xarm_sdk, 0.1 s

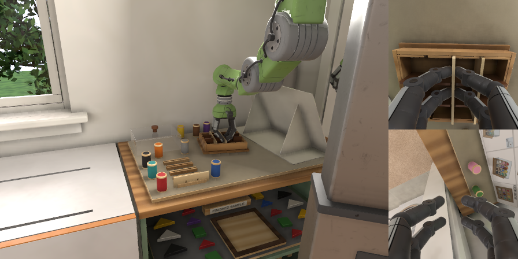R 709 -52 250, 22 20 -96, -27 95 14, 24, tips 18 -20 147, 18 20 147, -18 20 147, -18 -20 147. L 464 405 61, 0 -2 -100, -43 90 -2, 0, tips 18 7 146, 18 -7 146, -18 -7 146, -18 7 146. Base. Camera -588 233 494, 90 26 -35, 28 -96 1
right.set_servo_cartesian([709.4, -52.4, 250.2, 171.9, 15.1, -166.5])
right.set_gripper_position(158)
right.move_thumb(18.4, -19.8, 146.7)
right.move_index(18.4, 19.7, 146.5)
right.move_middle(-18.4, 19.7, 146.5)
right.move_ring(-18.4, -19.7, 146.5)
left.set_servo_cartesian([463.8, 404.9, 61.3, -178.9, -0.7, -154.8])
left.set_gripper_position(0)
left.move_thumb(18.5, 6.8, 145.9)
left.move_index(18.4, -6.8, 146.3)
left.move_middle(-18.4, -6.5, 146.2)
left.move_ring(-18.4, 7.0, 146.0)
base.move(0.0, 0.0, 0.0)

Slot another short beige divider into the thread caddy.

right.set_servo_cartesian([709.3, -52.4, 250.2, 171.8, 15.1, -166.6])
right.move_thumb(18.4, -20.3, 146.1)
right.move_index(18.4, 20.0, 146.6)
right.move_middle(-18.4, 20.0, 146.6)
right.move_ring(-18.4, -20.0, 146.6)
left.set_servo_cartesian([463.3, 404.2, 58.7, -179.0, -0.7, -154.8])
left.move_thumb(18.5, -14.6, 133.6)
left.move_index(18.4, 24.0, 126.0)
left.move_middle(-18.4, 23.4, 127.4)
left.move_ring(-18.4, -22.8, 127.3)
base.move(0.2, 0.1, 0.0)
